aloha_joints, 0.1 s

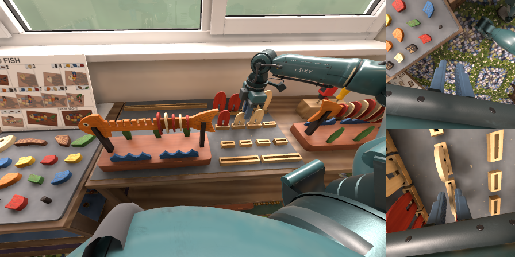R joints 107 74 -111 100 -86 85 -45, 429 -415 803, -1 1 -100, -94 35 1, 17. L joints 115 70 -83 117 113 -113 -15, 343 310 990, 1 1 -100, -92 -39 -1, 17. Torso joints 242. Base. Head -24 45. Camera 104 -33 1172, 65 -29 -71, -41 -91 0
[2.012, 1.223, -1.440, 2.043, 1.968, -1.978, -0.261, 0.15, 1.861, 1.297, -1.937, 1.741, -1.499, 1.475, -0.789, 0.16, 0.242, 0.000, 0.000, 0.000, -0.418, 0.784]

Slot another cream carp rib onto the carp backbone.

[2.009, 1.225, -1.442, 2.046, 1.964, -1.974, -0.262, 0.15, 1.881, 1.295, -1.980, 1.744, -1.500, 1.447, -0.788, 0.14, 0.244, 0.000, 0.000, 0.000, -0.417, 0.784]
